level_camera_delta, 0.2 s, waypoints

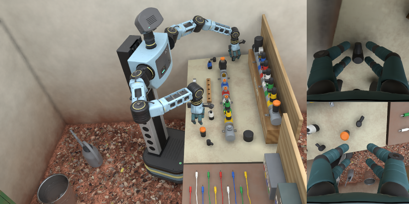R 25 1164 1070, -1 100 0, -31 0 -95, 35, tips 18 -25 131, 19 26 131, -19 25 131, -19 -25 131. L 393 1349 1863, 0 100 0, 27 0 -96, 30, tips 19 23 132, 19 -23 131, -19 -23 131, -19 23 131. Base. Camera 1380, -14 67 73, 98 20 0

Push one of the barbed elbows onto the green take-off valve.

Rt500500500i500500500m500500500r500500500 L499500498500500500501t500500500i500500500m500500500r500500500 B500500500
